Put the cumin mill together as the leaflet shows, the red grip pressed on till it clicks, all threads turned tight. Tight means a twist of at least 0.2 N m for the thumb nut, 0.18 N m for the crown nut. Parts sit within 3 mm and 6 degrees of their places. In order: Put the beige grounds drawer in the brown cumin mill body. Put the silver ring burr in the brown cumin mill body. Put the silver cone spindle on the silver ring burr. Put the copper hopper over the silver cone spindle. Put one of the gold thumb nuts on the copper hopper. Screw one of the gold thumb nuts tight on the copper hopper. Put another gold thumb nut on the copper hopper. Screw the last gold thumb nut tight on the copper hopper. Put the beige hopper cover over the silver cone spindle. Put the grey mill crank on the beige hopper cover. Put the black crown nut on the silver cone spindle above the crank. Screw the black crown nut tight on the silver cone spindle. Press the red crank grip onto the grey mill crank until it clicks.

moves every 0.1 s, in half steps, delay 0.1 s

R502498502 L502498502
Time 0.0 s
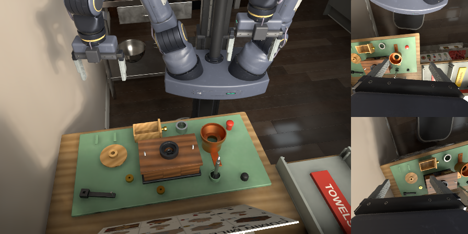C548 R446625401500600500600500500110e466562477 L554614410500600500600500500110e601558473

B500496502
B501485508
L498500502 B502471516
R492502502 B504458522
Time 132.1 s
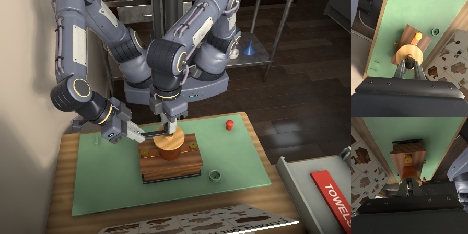C548 R477647363559580512481500598013e431571428 L496641367500600500546500411024e532578437

L502500502500612500500
L502500502500610500500
L502500502500614500500
L502500502500612500500
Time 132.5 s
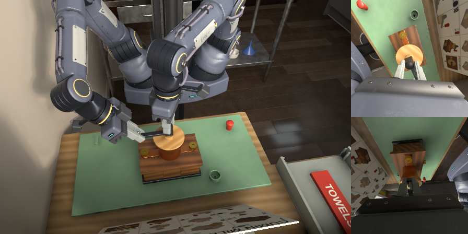C548 R477647363559580512481500598013e431571428 L496641366500600500463500407024e536579434

L501500504498612500500
L501500504498612500500
L500500502500612500500
L502500502500614500500
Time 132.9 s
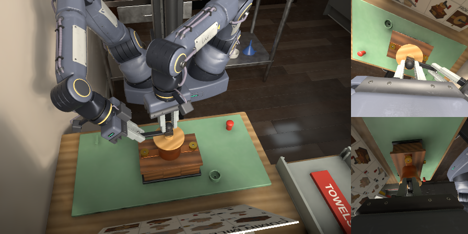C548 R477647363559580512481500598013e431571428 L496641366500600500405500468024e540581432

L501500504500610500500e508508492
L501500504500606500500
L501500504500566500500
L503500503500524502500
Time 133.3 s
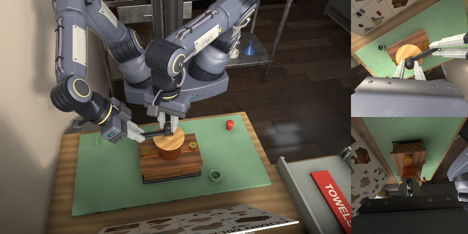C548 R477647363559580512481500598013e431571428 L495641366500600500410500543024e542583430

hold
L503500503500500500500
L500500502500500500512
hold
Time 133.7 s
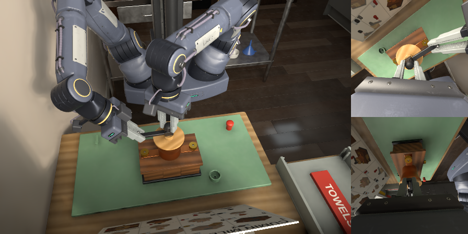C548 R477647363559580512481500598013e431571429 L495641366500600500412500547024e542583430

hold
hold
L503498503500492500500
L503498503500452500500
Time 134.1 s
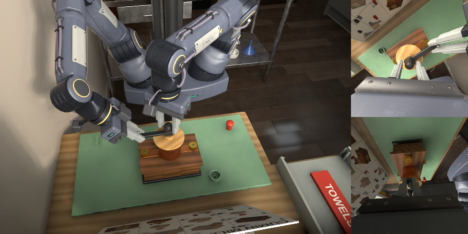C548 R477647363559580512481500598013e431571428 L495641366500600500412500547036e542583429

L503498503500410500500
L501498504500392500500
L501498504500386500500
L502498502498388500500
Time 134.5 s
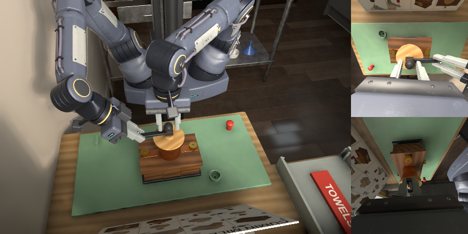C548 R477647363559580512481500598013e431571429 L496641367500600501402500481036e540582431

L502496502498388500500
L503496503500386500500
L501498504500388500500
L500500502500388500500
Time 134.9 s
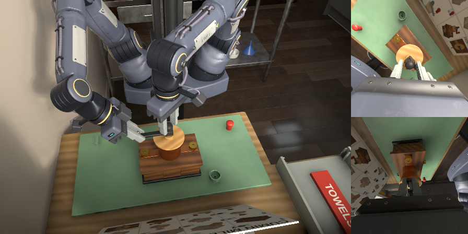C548 R477647363559580512481500598013e431571428 L496641367500600500449500414036e537580433

L501500504500388500500
L503498503500388500500
L500498502500388500500
L500498502500388500500e474498510
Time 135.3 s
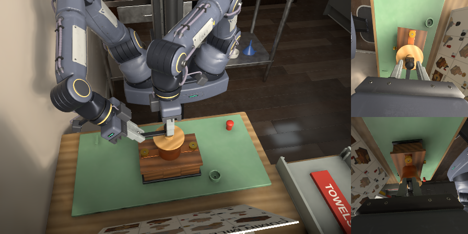C548 R477647363559580512481500598013e431571428 L496641367500600500532500405036e534578436

L501498504500388500500
L503498503500386500500
L504500501500386500500
L502498502500388500500
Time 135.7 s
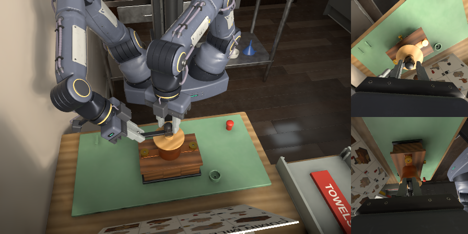C548 R477647363559580512481500598013e431571428 L496641367500600500593500462036e528578438

L501498504500390500500
L501498504500386500500
L502500502500388500500
L502500502500388500500
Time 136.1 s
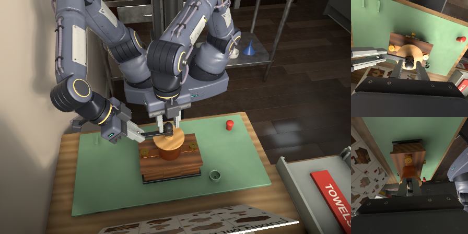C548 R477647363559580512481500598013e431571428 L496641367500600500589500545036e524578440

L503498503500388500500
L501498504500386500500e472506510
L503498503500388500500
L500498502500388500500
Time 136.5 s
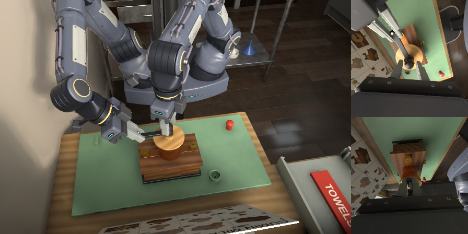C548 R477647363559580512481500598013e431571428 L496641367500600501524499597036e519578441

L502498502500388498500
L503500503500386498500
L503500503498388500500
L500498502498388500500
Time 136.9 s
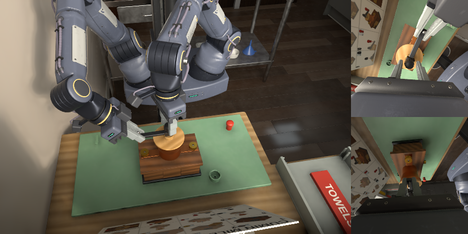C548 R477647363559580512481500598013e431571428 L496641367500600500443500582036e514580443

L502498502500394500464
L500498502500434500500
hold
L503498503500496500500
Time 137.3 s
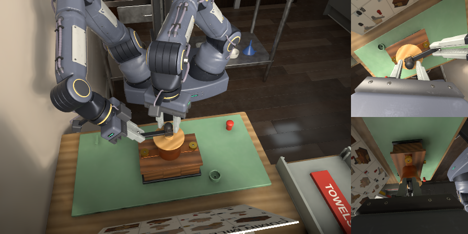C548 R477647363559580512481500598013e431571428 L495641366500600500406500534036e511581444

hold
hold
L503500503500508500500
L503500503500548500500
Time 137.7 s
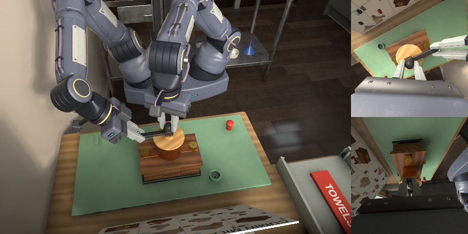C548 R477647363559580512481500598013e431571428 L496641366500600500406500535025e510581444

L503500503500590500500
L503500503500610500500
L502500502500612500500e517498492
L502500502500612500500
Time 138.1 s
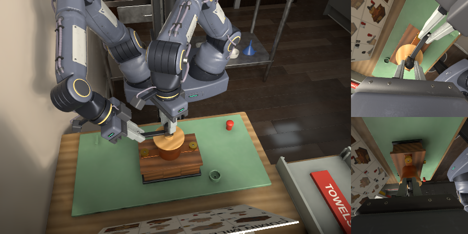C548 R477647363559580512481500598013e431571428 L496641367500600500448500585025e514580443

L502500502500612500500
L503500503500614500500
L503500503500614500500
L503500503500614500500
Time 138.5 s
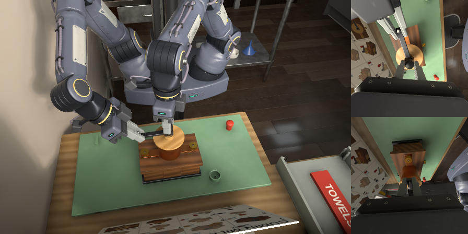C548 R477647363559580512481500598013e431571428 L496641367500600500530500595025e518579442

L502500502500612502500
L502500502500614500500
L501500504500612500500
L501500504500610500500
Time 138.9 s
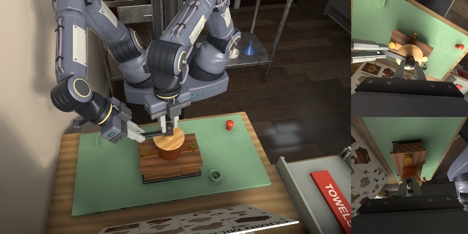C548 R477647363559580512481500598013e431571428 L496641366500600500592500539025e524578440

L503500503500614500500
L503500503502612500500e514504491
L503500503502612500500
L503500503500612500500
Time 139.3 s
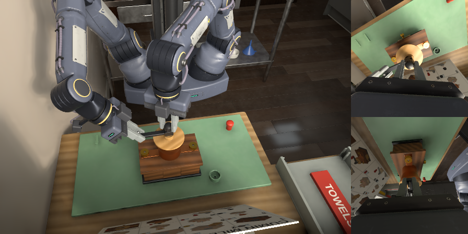C548 R477647363559580512481500598013e431571428 L495641366500600500590500456025e528578438

L503500503500612500500
L503500503502612500500
L503500503502614500500
L503500503500612500500
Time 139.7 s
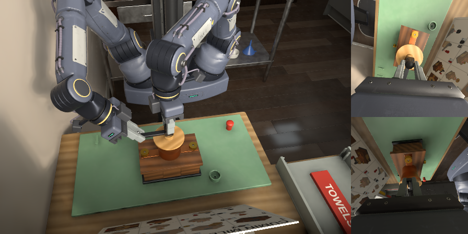C548 R477647363559580512481500598013e431571428 L495641366500600500527500404025e532578436

L503500503500614500500
L503500503500614500500
L503500503500612500500
L503500503500612500500
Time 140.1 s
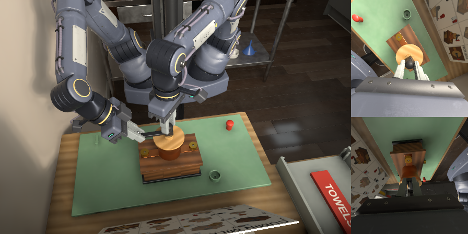C548 R477647363559580512481500598013e431571428 L495641367500600500444500417025e537579434

L502500502500614500500
L502500502500612500500
L502500502500612500500
L503500503500612500500
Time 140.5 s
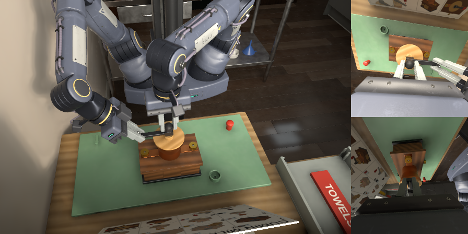C548 R477647363559580512481500598013e431571428 L496641367500600500401500488025e541581431

L503500503500604500500
L503500503500564500500
L502500502500524500500
L502500502500504500500
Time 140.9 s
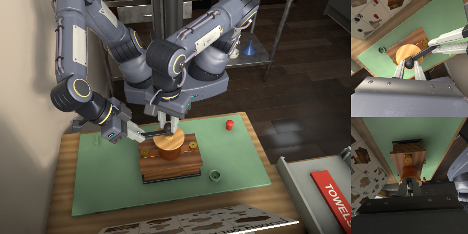C548 R477647363559580512481500598013e431571428 L496641367500600500412500547025e543583429

hold
L503500503500500500511
hold
hold
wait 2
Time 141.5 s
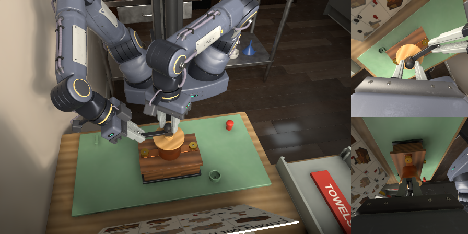C548 R477647363559580512481500598013e431571429 L496642367500600500412500547035e543583429

hold
L500496502500492500500e491498504
L500498502500452500500
L500498502500410500500
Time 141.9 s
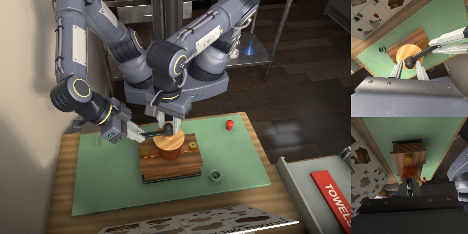C548 R477647363559580512481500598013e431571428 L496641366500600500409500541036e543583429

L501498504500392500500
L501498504498388500500
L503498503500388500500
L500498502500388500500
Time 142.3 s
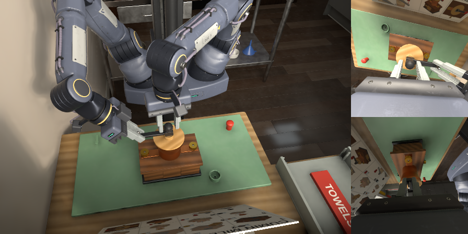C548 R477647363559580512481500598013e431571429 L496641367500600500407500462036e540581432

L500498502500386500500
L501498504500386500500
L503498503500388500500
L502500502500390500500
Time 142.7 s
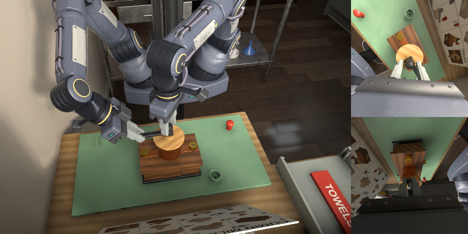C548 R477647363559580512481500598013e431571428 L496641367500600500469500405036e536579434

L502500502500390500500
L500498502500388500500
L503498503500388500500
L503498503500388500500
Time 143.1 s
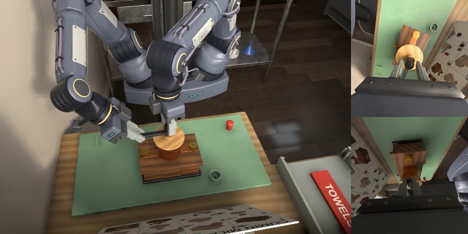C548 R477647363559580512481500598013e431571428 L495641366500600500551500414036e532578436

L503498503500386500500
L500498502500386500500
L500498502500390500500e471502508
L503498503500388500500
